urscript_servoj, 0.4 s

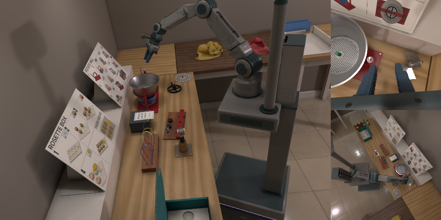R joints 25 41 16 80 20 40 105, 737 -84 243, 45 29 -85, 71 -69 14, 32. Torso joints 595. Base. Camera -164 1330 995, 41 -71 -58, -90 -42 -13
servoj([0.4284, 0.7130, 0.2827, 1.3900, 0.3431, 0.6904, 1.8257])
rq_move(181)
set_torso([0.595])
set_base([0.000, 0.000, 0.0000])

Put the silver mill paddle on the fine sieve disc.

servoj([0.7036, 0.9552, 0.5670, 1.3569, 0.5878, 0.4346, 1.5846])
set_base([0.000, 0.000, -0.0003])
